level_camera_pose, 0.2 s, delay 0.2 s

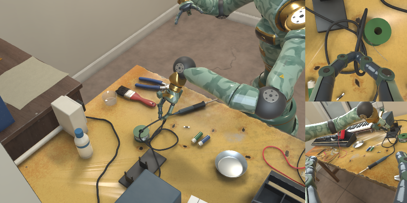R 92 552 992, 4 7 -100, -93 37 -1, 83, tips 0 -50 96, 0 49 97. L -20 696 643, -44 84 -33, -61 0 80, 0, tips 0 3 98, 0 -4 98. Camera 792, -5 70 71, 100 7 0
R523638498504507400407537499083t500500500i500500500 L495674411456584467439500580000t500500500i500500500

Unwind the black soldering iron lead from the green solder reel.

L506680399457584468439500580000t500480487i500526482
